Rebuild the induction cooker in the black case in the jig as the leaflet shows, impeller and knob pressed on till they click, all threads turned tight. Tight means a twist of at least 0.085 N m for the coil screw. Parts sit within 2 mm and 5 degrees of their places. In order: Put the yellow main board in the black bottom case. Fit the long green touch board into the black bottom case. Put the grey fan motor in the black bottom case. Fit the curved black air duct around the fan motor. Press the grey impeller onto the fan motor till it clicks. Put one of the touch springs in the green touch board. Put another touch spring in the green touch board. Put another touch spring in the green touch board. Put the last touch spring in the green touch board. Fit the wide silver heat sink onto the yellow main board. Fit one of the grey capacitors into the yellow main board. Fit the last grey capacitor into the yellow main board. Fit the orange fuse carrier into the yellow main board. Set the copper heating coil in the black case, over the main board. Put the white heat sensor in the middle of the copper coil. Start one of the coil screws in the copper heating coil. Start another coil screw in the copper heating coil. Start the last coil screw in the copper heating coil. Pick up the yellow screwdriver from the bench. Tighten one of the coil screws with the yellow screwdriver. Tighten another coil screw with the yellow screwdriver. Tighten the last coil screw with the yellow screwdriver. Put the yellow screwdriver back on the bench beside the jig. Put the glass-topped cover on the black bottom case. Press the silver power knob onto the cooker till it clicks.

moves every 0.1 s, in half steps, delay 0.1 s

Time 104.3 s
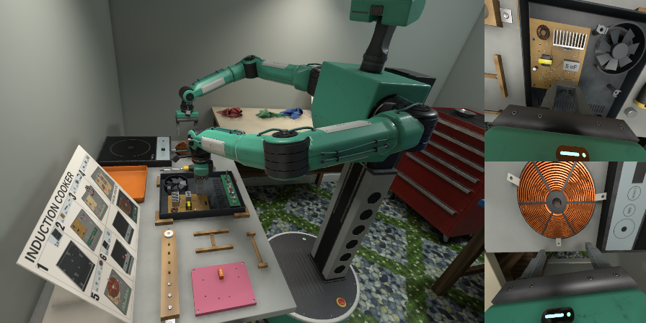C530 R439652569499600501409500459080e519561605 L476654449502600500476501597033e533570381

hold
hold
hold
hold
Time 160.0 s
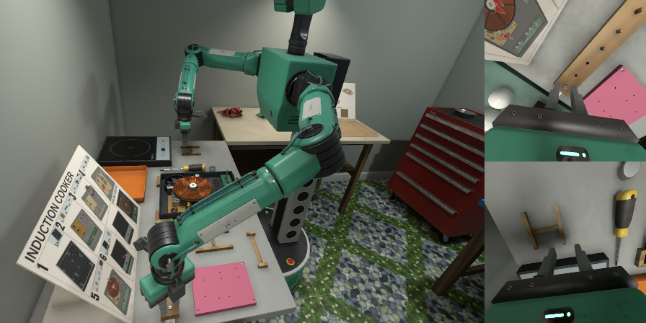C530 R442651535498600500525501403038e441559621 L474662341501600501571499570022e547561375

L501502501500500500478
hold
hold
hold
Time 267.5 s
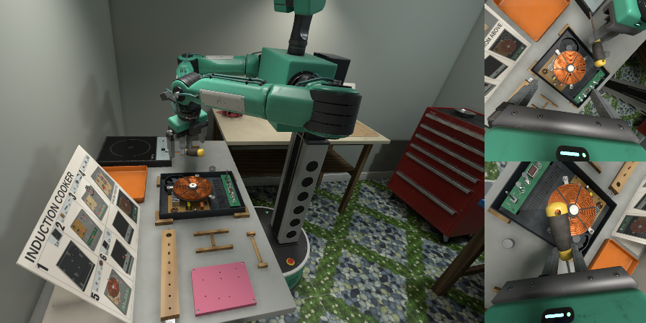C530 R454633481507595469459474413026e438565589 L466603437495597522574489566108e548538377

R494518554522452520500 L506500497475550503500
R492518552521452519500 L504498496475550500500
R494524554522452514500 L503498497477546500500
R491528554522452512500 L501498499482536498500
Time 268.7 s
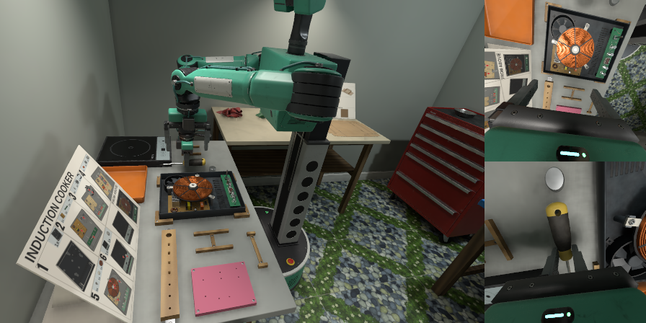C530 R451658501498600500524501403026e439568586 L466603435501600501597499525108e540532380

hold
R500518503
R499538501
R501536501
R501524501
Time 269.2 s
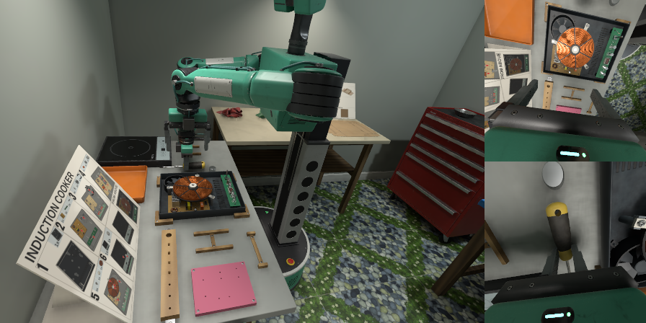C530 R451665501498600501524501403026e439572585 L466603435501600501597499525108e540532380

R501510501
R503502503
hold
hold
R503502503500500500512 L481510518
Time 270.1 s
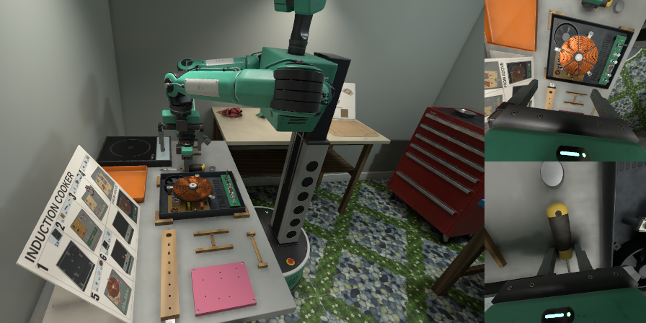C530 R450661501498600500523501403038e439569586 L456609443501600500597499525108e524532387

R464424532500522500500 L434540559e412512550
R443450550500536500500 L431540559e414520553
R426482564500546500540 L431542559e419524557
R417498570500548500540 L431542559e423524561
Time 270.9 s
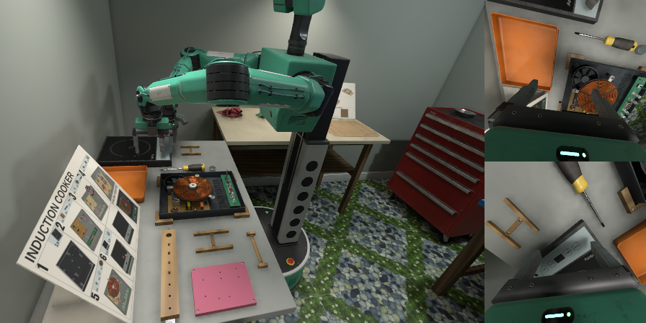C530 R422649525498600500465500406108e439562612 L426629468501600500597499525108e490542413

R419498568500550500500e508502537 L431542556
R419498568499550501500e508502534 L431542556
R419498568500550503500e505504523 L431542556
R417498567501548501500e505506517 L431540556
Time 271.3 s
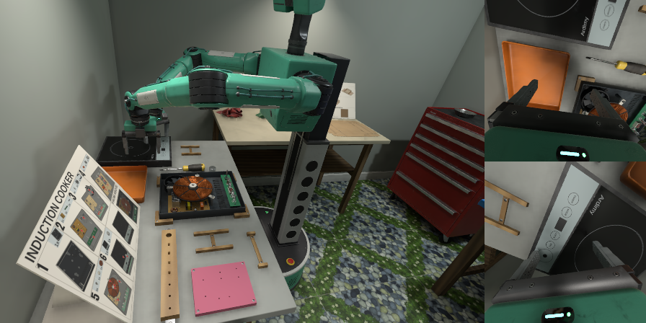C530 R403649540499600500432499427108e441562620 L411638480502600500597498525108e478552430

R416498568500550500500e504508513 L436540554
R419498568500550500500e501508504 L451540542
R421496565501548501500 L467534526
R436496552501540501500 L484518510
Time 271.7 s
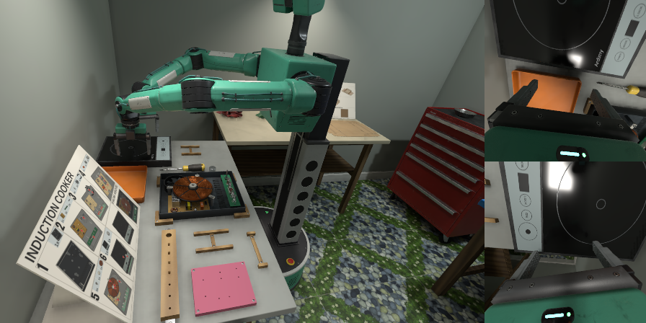C530 R385648555499600500410500457108e442563623 L398648491502600500597498525108e472561447

R453498538501530501500
R476496518501516501500
L503496497
hold
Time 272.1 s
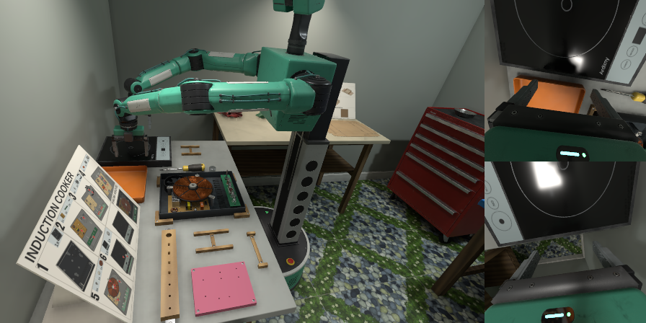C530 R376648562499600501403499475108e442564622 L396650492501600500597499525108e472562448

R503498500
hold
hold
R503498497 L503498497
R504496496 L503498494
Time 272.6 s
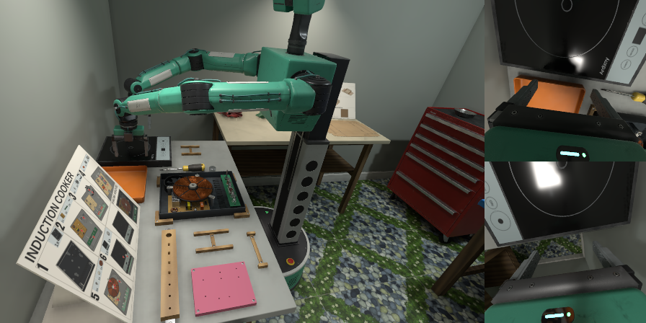C530 R376649563499600501403499475108e442564622 L396649492501600500597499525108e472562448

R504496496
hold
hold
hold
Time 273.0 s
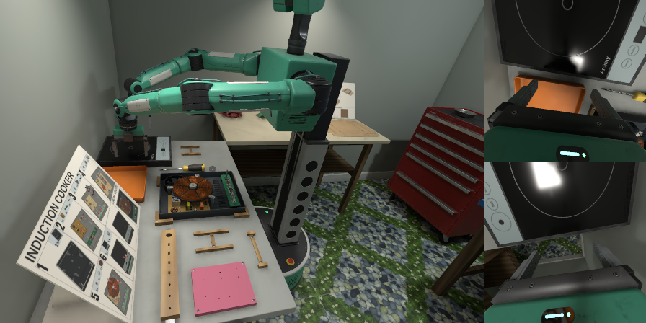C530 R376648562499600501403499475108e442564622 L396650492501600500597499525108e472562447

R504524499 L503524497
R504548499 L503550497
R503558497 L503562497
R503550494e497528475 L501552501e498536527
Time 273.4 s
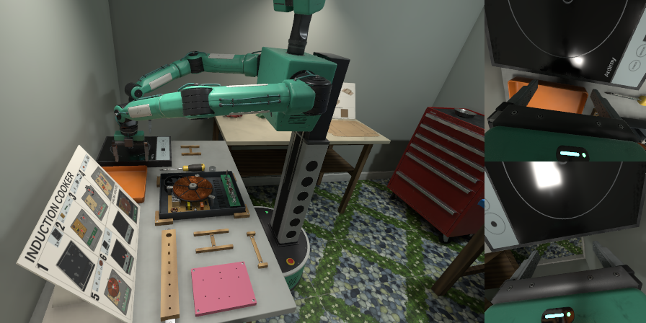C530 R376657562499600501403499475108e442569620 L396659491501600500597499525108e472569449

R509530483 L500530517
R510508473 L498506527
R509498477 L500498520
R509494477 L500494520
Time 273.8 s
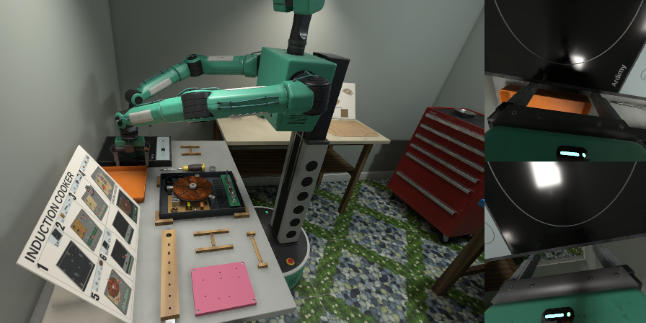C530 R376661561499600503403499475108e441571617 L396663493501600499597499525109e472571454

R509468477 L500468520
R509434477 L500436520
R512402475e497454506 L504404518e497446486
R520394472e497450506 L514392514e502438476
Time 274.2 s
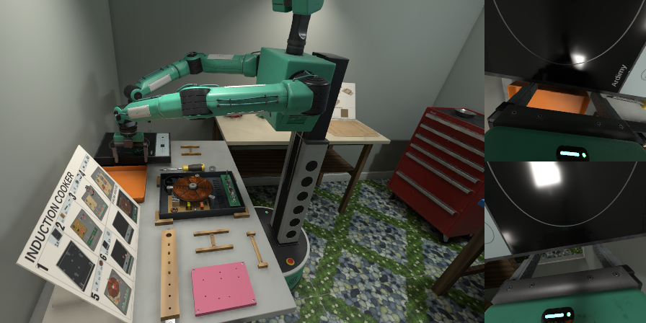C530 R376651561498600503403499475108e442565620 L395653493502600498597499525109e472564450

R540406452e497454500 L534406495e509440449
R565434432 L555434474e524450427
R582460415 L571462458e534458414
R589482411 L580482453e538472416
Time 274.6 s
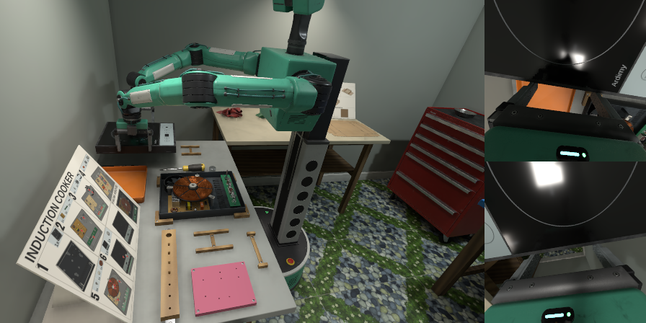C530 R387638552498600503403499475108e442556622 L406639484501600498597500525108e477551433

R592490411 L584490454e543482416
R594490411 L584490454e548484420
R594492411 L584492454e552486424
R594494411 L584490454e553484431
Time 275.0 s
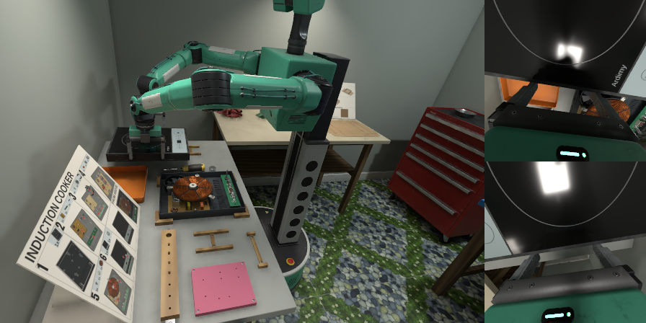C530 R405638537498600504403499475108e440555617 L424639469500600498597500525108e488546414

R594490411 L583490453
R593490412 L581490454
R594492411 L584492454
R593492412 L583490453e569494441
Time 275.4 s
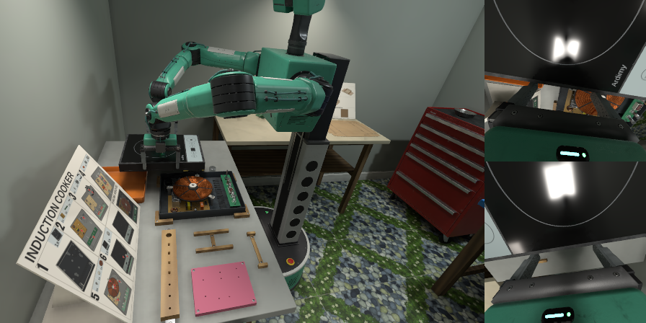C530 R423638522498600504403499475109e439555608 L442639454500600498597500525108e504544398

R592490413 L581492454e573490446
R593492412 L581492454
R593492415e500504422 L583492456
R592490413e501502421 L583490456e591520450
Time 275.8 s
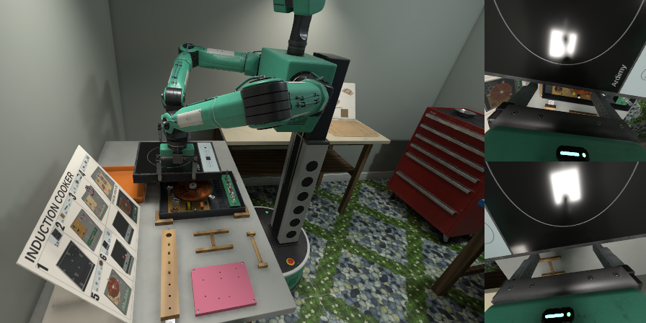C530 R441638506498600504403499475109e438556593 L460638439500600498597500525108e523542385

R592490413e504506418 L583492456e601534452
R590494415e508512417 L580496456
R584506420e512520418 L574508461
R573522432e515528427 L563524473e574536481
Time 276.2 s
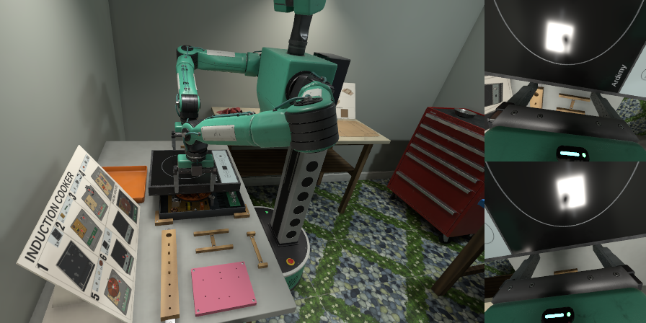C530 R458639492498600504403499475109e439558577 L478640425500600498597500525108e546548376

R547538451e512532449 L537538492e538540491
R522542471 L511544511
R507524482 L497524523
hold
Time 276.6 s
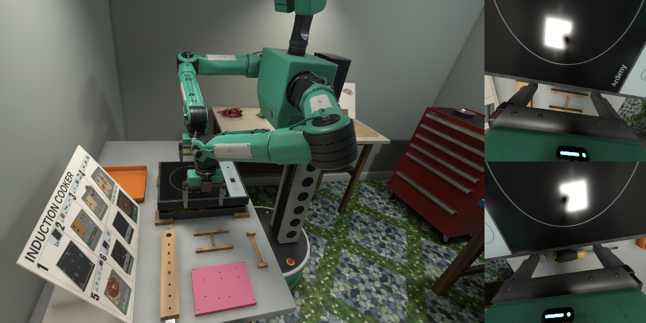C530 R463649488498600504403499475109e441564571 L483649421500600498597500525108e552554374

hold
L500492523506502500500
hold
L497492523
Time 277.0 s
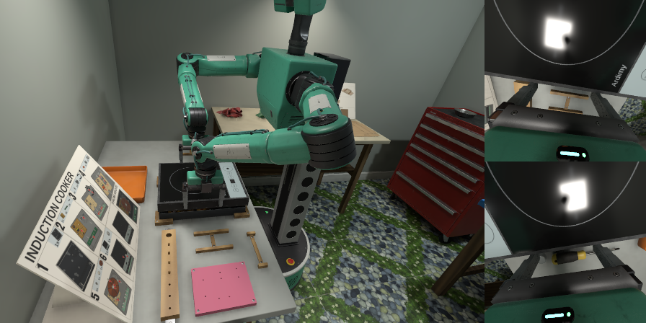C530 R463649488498600504403499475109e441564571 L483649421500600497597500525108e552554374

hold
hold
R510496485 L500498525
R511500486 L501502527
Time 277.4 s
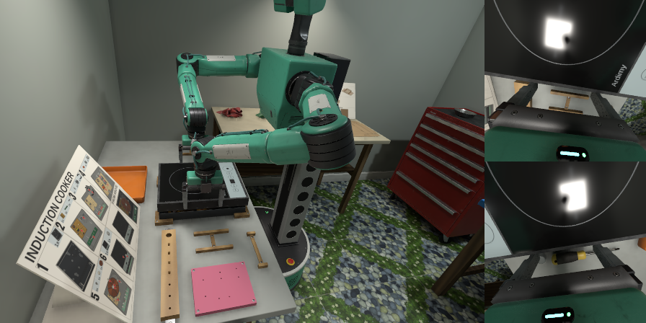C530 R463649488498600504403499475109e441564571 L483649421501600497597500525108e551554374

R510502485 L500504525
R509502483 L497504525
R509502483494500500500 L498504524
R509504483 L498504524
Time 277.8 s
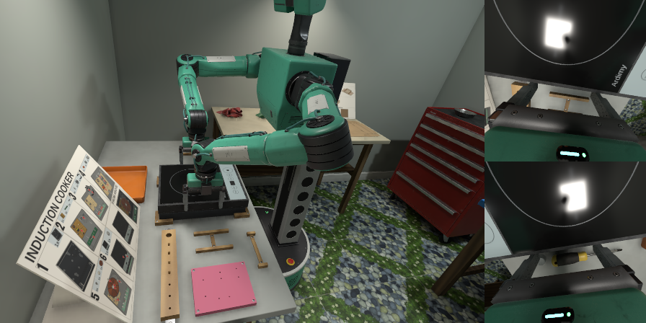C530 R464652488499600504403500475109e441565571 L483652422501600497597500525108e550555374

R509506483 L497508523
R509506480 L497510523
R507500482 L497502523
hold
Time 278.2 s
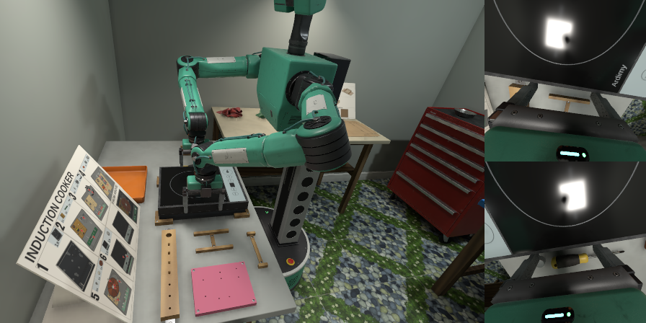C530 R464653488499600504403500475109e441567570 L483654422501600498597500525108e549556375

hold
R506498489 L500500514
R506496497 L501498507
R503494506494500500500 L503496500
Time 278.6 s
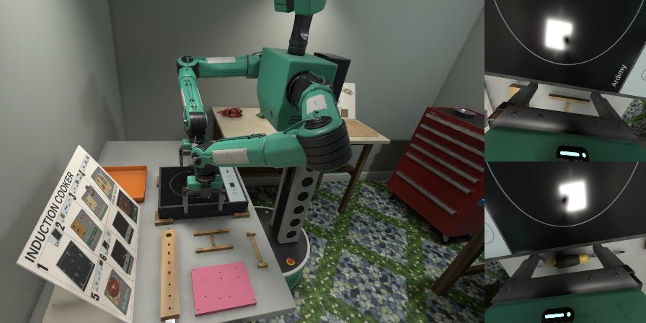C530 R464653488499600503403500475108e441567571 L483654422501600499597500525108e550556374

R500486511 L506488494
R500466511499502501500 L506466494
R506450511499508501500e496468510 L504444496
R520460520500530500500e496474513 L509430480501500499500
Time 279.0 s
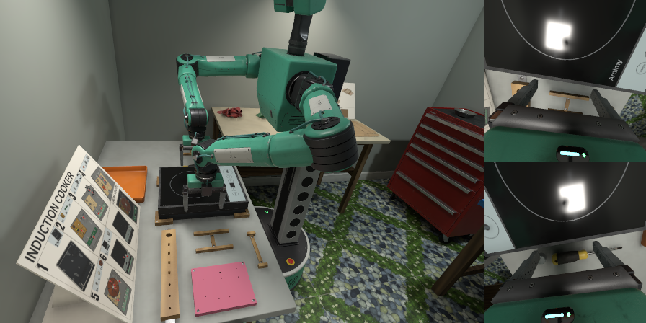C530 R464647490499600501403499477108e440563574 L484647420500600500597500525108e555555374

R532480533500554500500e495492521 L515428461
R539494540500564500500e497506523 L523454438500500500500
R540496542500568500460e497506523 L529480418
R542498540500568500460 L531496411
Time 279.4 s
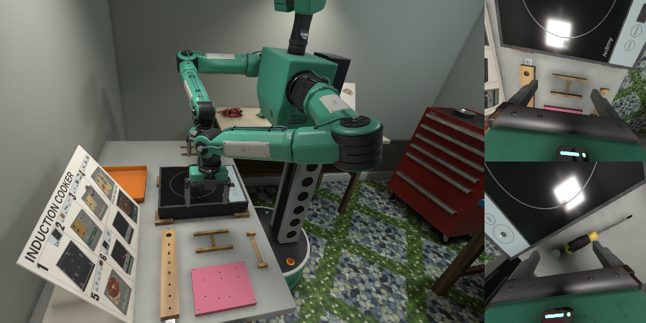C530 R472645498499600501403499523100e439562579 L488637407501600501597499524108e570554373

R541502539500566500460 L529498413
R538514539500564500469 L525498431
R535528536500558500500 L518498452
R524538524500538500500 L510498476
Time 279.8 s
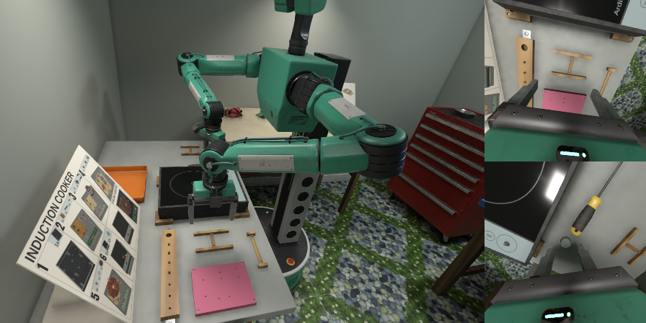C530 R480648505499600501425499566048e439567584 L493637391501600501597499524108e580556373

R511540511500518500500
R504524504
L501498501
hold
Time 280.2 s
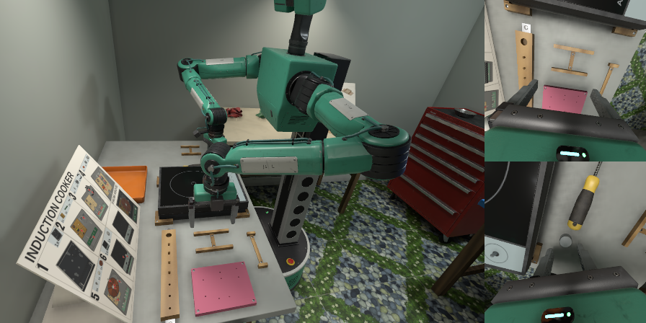C530 R481654507499600501430499571048e439572584 L493637390501600501597499524108e581556373

hold
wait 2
R499500504 L500498506
L498496507
hold
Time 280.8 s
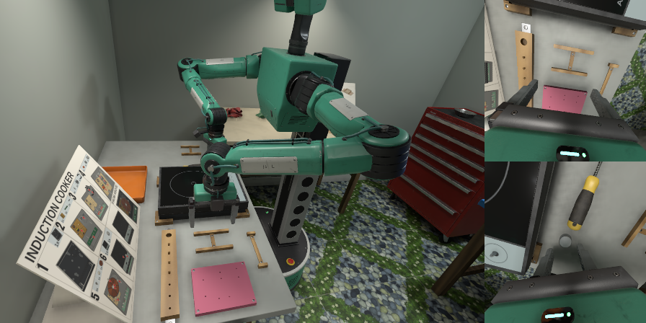C530 R481654507499600501430499571048e439572585 L493637390501600501597499525108e581556373

R500498503
hold
hold
R501518501
R501538501e503518494
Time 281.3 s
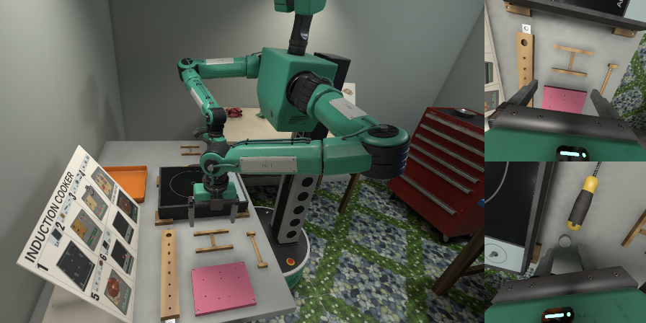C530 R481655507499600501430499571048e439573585 L493637391501600501597499524108e581556373

R503542503
R503538503
R501532501
R501524501499500501460
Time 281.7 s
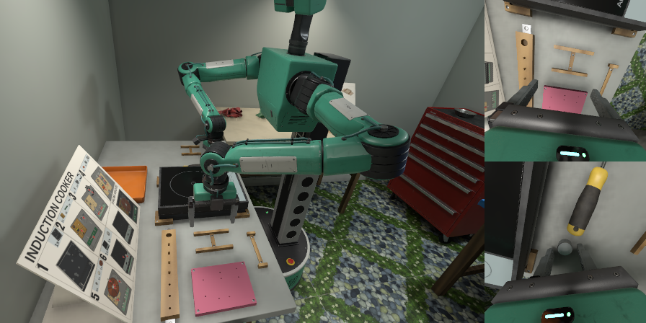C530 R481664507499600501430499571048e440578584 L493637391501600501597499524108e581556373

R501512501499500501460
R501502501500500500460
R501500501500500500490
R501496501500500500490
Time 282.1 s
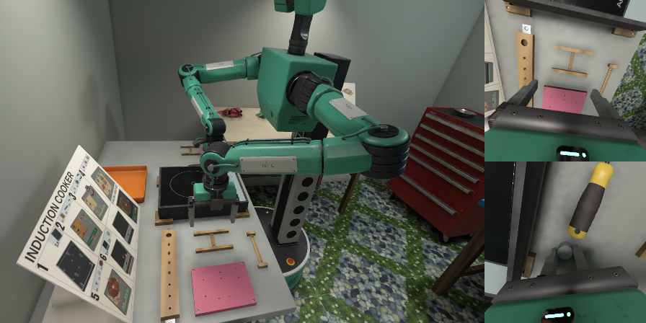C530 R481666507499600501430499571030e441579583 L493637391501600501597499524108e581556373

R500474503500500500490
R500448503
R501426501e490454507
R504414499500502500500e492446500
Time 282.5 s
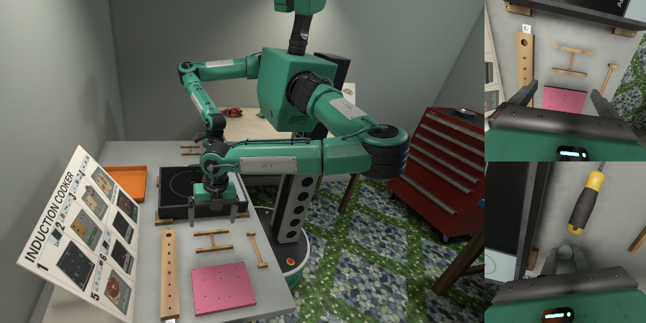C530 R481656507499600500430499571030e439573584 L493637391501600501597499525108e581556373

R516418482500512500500e496458482
R529432461500522500500e502472456
R542458443500532500500e511496431
R549484430500540500500e519512414
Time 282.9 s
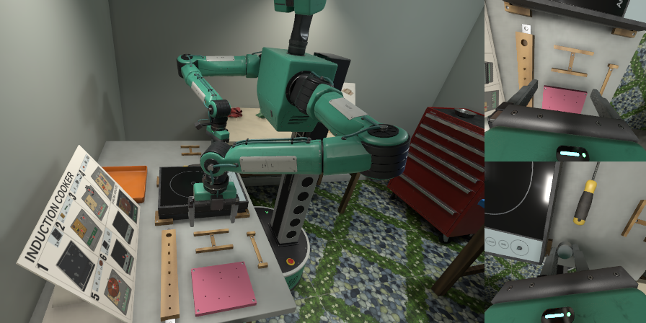C530 R486642499499600500442499581030e440566576 L493637391501600500597499525108e581556373

R552498424500544500500
R550498429500542500500
R542498443497534500500
R532498461497524500500
